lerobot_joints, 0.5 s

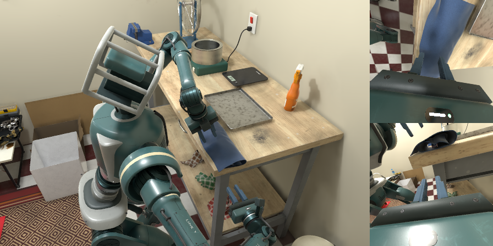R joints 55 78 -89 104 -1 64 -123, 350 -207 818, 0 100 0, 100 0 0, 22. L joints 131 8 -96 117 -73 79 15, 322 -36 953, 35 0 -94, 94 0 35, 36. Torso joints 245. Base. Camera -39 -773 1647, 27 75 -61, 94 -34 -1
{"right_j1.pos": 55.0, "right_j2.pos": 78.3, "right_j3.pos": -88.5, "right_j4.pos": 104.3, "right_j5.pos": -0.5, "right_j6.pos": 63.9, "right_j7.pos": -123.5, "right_grip.pos": 20, "left_j1.pos": 130.6, "left_j2.pos": 8.3, "left_j3.pos": -96.1, "left_j4.pos": 116.5, "left_j5.pos": -73.4, "left_j6.pos": 78.5, "left_j7.pos": 15.5, "left_grip.pos": 33, "t1.pos": 244.8, "forward.pos": 0.0, "left.pos": 0.0, "turn_left.pos": 0.0}

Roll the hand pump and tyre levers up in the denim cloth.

{"right_j1.pos": 55.0, "right_j2.pos": 78.3, "right_j3.pos": -88.5, "right_j4.pos": 104.3, "right_j5.pos": -0.5, "right_j6.pos": 63.8, "right_j7.pos": -123.5, "right_grip.pos": 20, "left_j1.pos": 133.2, "left_j2.pos": 3.7, "left_j3.pos": -99.1, "left_j4.pos": 124.8, "left_j5.pos": -83.0, "left_j6.pos": 75.2, "left_j7.pos": 29.1, "left_grip.pos": 34, "t1.pos": 244.7, "forward.pos": 0.1, "left.pos": -0.1, "turn_left.pos": 0.0}
